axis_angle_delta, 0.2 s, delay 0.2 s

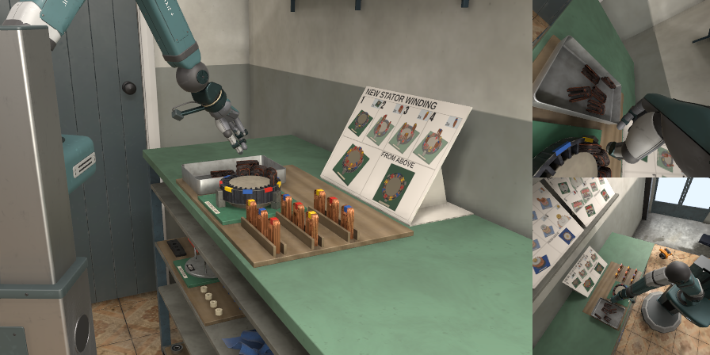R 444 -369 143, -9 -45 -89, 98 -20 0, 15, tips 15 26 124, 15 68 125, 7 44 74. Base. Camera -871 -470 462, 96 3 -29, 3 -100 -1

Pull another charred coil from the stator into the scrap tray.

position: -2.2 -0.4 -2.3; rotation: -0.75 0.27 0.61 17.9; gripper: 1.6; thumb: 0.0 -0.1 0.0; index: 0.0 0.0 0.0; middle: 0.0 0.0 0.0
base: 0.0 0.0 0.0
